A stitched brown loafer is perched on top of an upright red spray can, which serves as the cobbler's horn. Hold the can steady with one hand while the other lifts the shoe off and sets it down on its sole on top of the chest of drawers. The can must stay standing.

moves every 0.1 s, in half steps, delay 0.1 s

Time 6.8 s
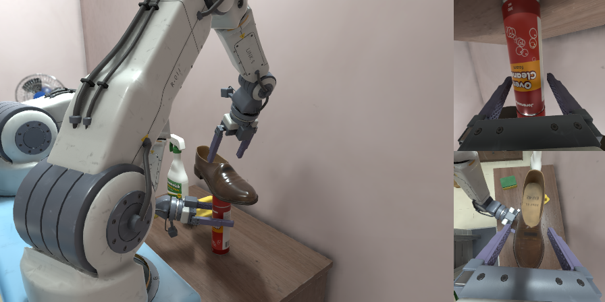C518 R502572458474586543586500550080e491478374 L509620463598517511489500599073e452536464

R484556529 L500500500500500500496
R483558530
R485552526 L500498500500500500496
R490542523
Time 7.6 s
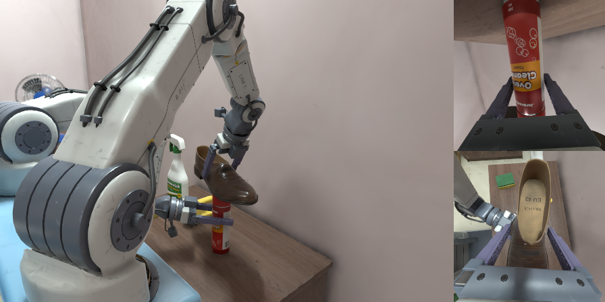C518 R498587465474587543586500550080e492487384 L509620462598517511489500599057e452536464

L501500502500500500496
R500500500
L501500502500500500496
hold
R500500500500500500460
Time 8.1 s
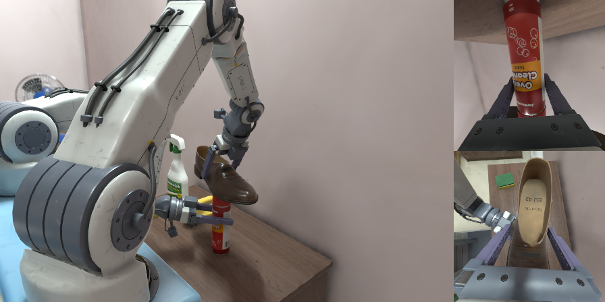C518 R498587465475586543586500550080e492487384 L509620462598518511489500599056e452536464

R500500500500500500460
R500500500500500500490
R500500500500500500490
R500500500500500500490
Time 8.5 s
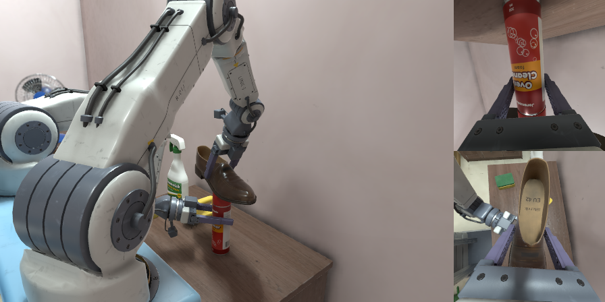C518 R498587465475586543586500550060e492487384 L509620462598518511489500599056e452536464

R500500500500500500490
R499500498499500498490
R500500500499500498490
R500500500500500500490
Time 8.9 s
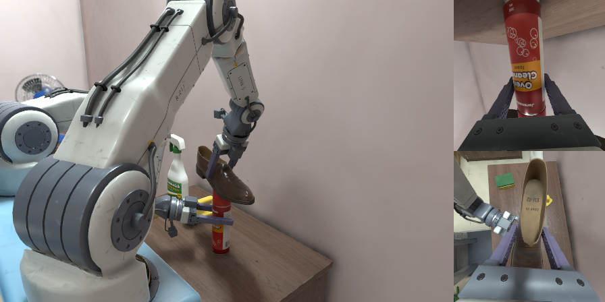C518 R498587465475587543586500550051e492487384 L509620462598518511489500599056e452536464

R500500500500500500490
R500500500500500500490
R500500500500500500490
R500500500500500500490
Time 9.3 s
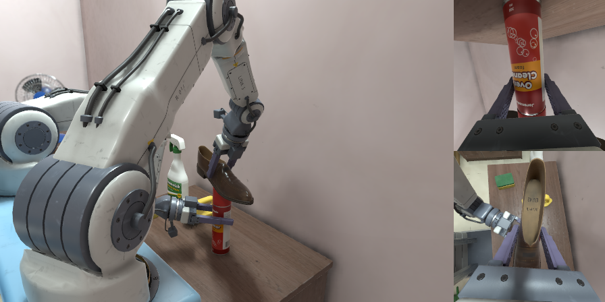C518 R498587465475586544586500550044e492487384 L509620462598517511489500599056e452536464

R500500500500500500490
R500500500500500500490
R500500500500500500490
R500500500500500500490
R500496500
R502486499
R507468500
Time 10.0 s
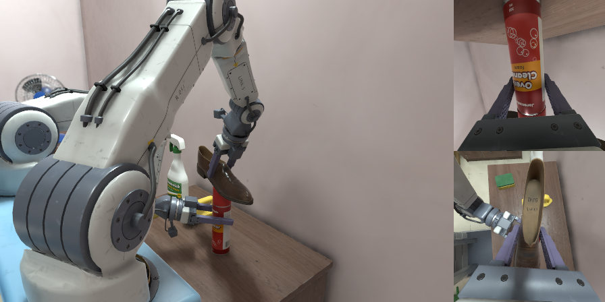C518 R498587465475586543586500550042e492487384 L509620462598518511489500599056e452536464

R517444502500502500500
R542442506500504500500
R576454508500508500500
R603486510500512500500
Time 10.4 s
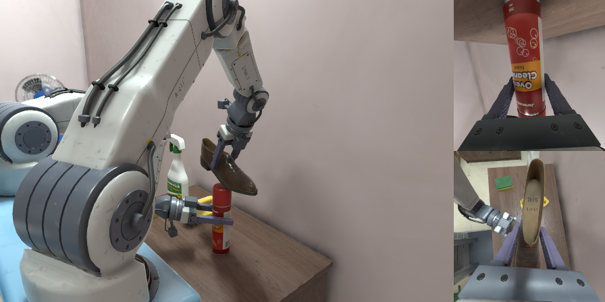C518 R504579466475587544587500549042e493485382 L509620462598517511489500599056e452536464

R616522511500514500500
R610558510500512500500
R598584511500512500500
R583602508500510500500
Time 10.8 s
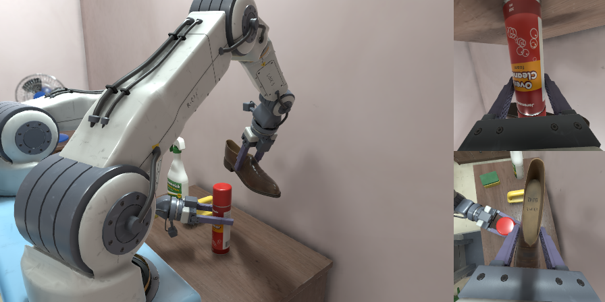C518 R520584468478587545590501543042e500491384 L509620462598518511489500599056e452536464

R568614507502510499500
R554622505500508497500
R541626504500508497500
R531630502
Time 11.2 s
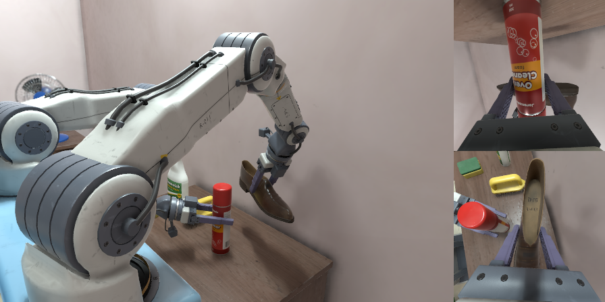C518 R531603469480587546592500539042e509505388 L509620462598518511489500599056e452536464

R523632500500506500500
R514628499
R507616500500504500500
R503594500
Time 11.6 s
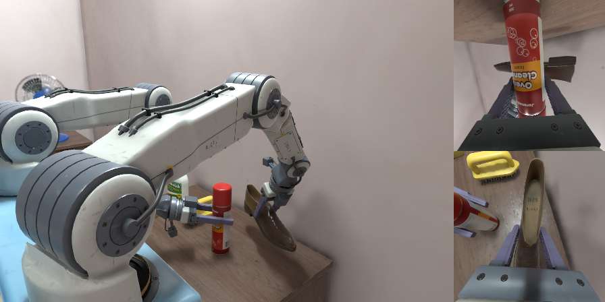C518 R534624470482587546593500536042e513522392 L509620462598518511489500599056e452536464

R500568500
R500544500
hold
hold
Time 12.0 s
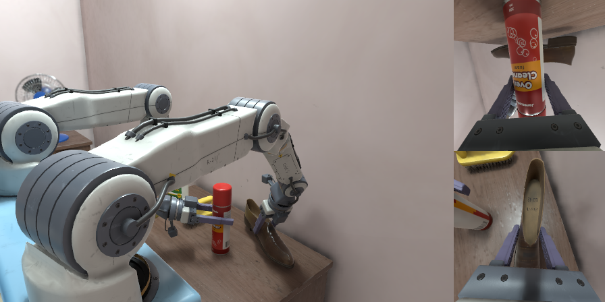C518 R535636470482587547594500535042e514533394 L509620462598518511489500599056e452536464

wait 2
R499498498
R499502498
R500506500
R500510500
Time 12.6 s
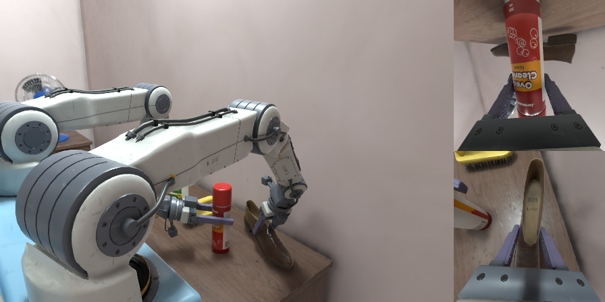C518 R534637470482587547594500535042e514534394 L509620462598518511489500599056e452536464

R500512500
R500514500
R502514499
R502512499
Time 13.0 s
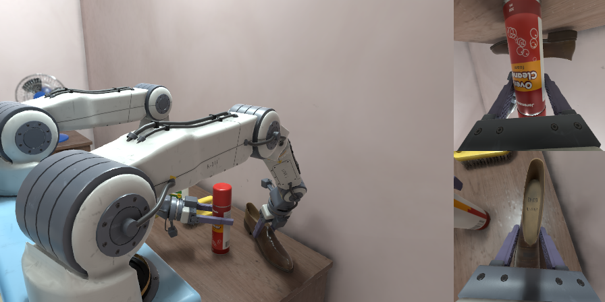C518 R535639470482587546594500535042e514536394 L509620462598518511489500599056e452536464

R502512499
R500512500
R500512500
R499512498
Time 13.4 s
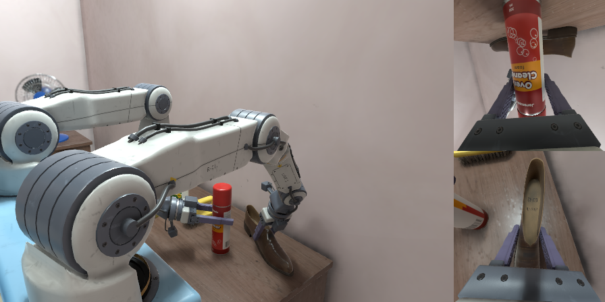C518 R535641470482587547594500535042e514538394 L509620462598518511489500599056e452536464

R499516498
R500498500
hold
hold
hold
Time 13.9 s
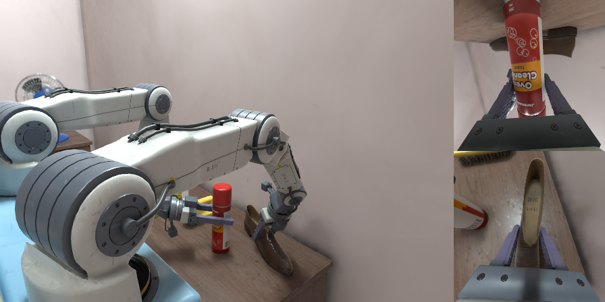C518 R535641470482587547594500535042e514538394 L509620462598517511489500599056e452536464

hold
hold
R499500498500502500538
hold
hold
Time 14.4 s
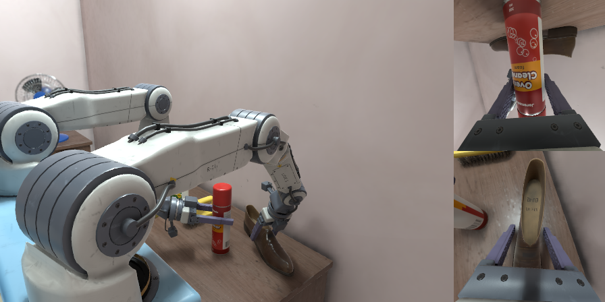C518 R535641470483587547594500535080e514538394 L509620462598517511489500599056e452536464

hold
R500496497
R503484490
R507468482
R511446472
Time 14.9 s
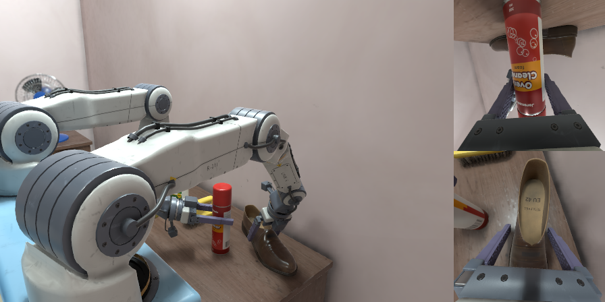C518 R535640469483587547594500535080e515535394 L509620462598517511489500599056e452536464

R514422462
R516400455
R515386454
R514384459
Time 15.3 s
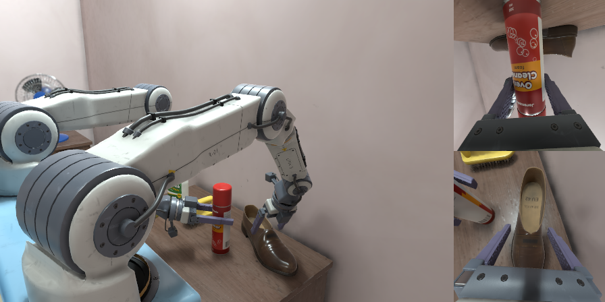C518 R537629464483586547594500534080e516524391 L509620462598517511489500599056e452536464

R510396467
R508418477
R504446485
R502470493
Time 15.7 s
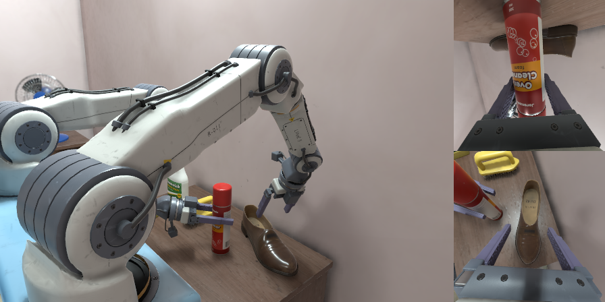C518 R539612458483586547594500534080e515508385 L509620462598517511489500599056e452536464

hold
hold
hold
hold
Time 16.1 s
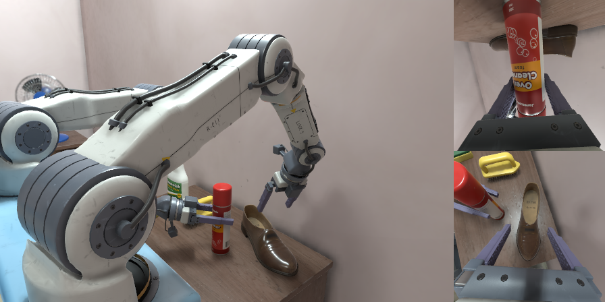C518 R539608457483587547594500534080e515506384 L509620462598517511489500599056e452536464

L500500500500500500524
hold
hold
hold
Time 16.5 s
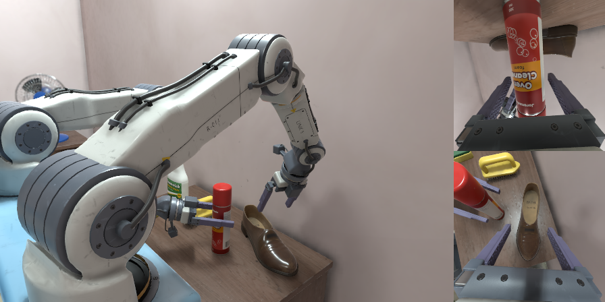C518 R539608458483587547594500534080e515506384 L509620462598517511489500599080e452536464

hold
L490498500
L478496497
L454492495
L432488493
L408484491
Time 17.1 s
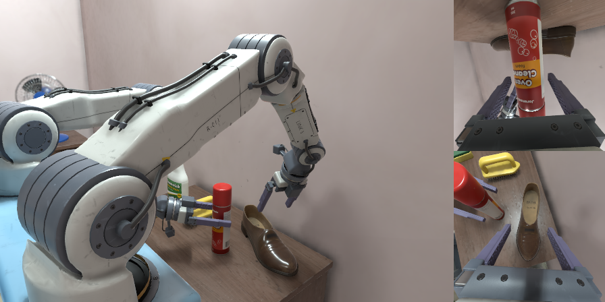C518 R539608458483587547594500534080e515506384 L506619462598517511489500599080e450536465

L393480490
L392480489
L399482488500500500500
L420486490
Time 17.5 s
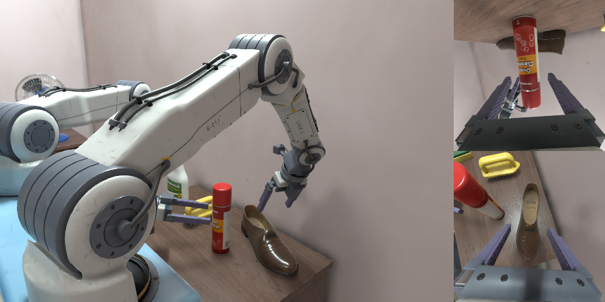C518 R539608458483587547594500534080e515506384 L488616460598518511489500599080e430535474

L442488493
L466492495
hold
hold
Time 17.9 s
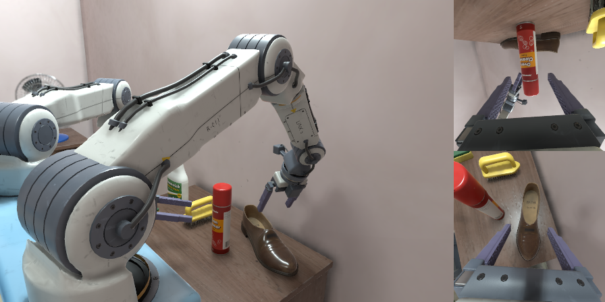C518 R539608457483587547594500534080e515506384 L479614459598518511489500599080e422534476

hold
hold
hold
hold
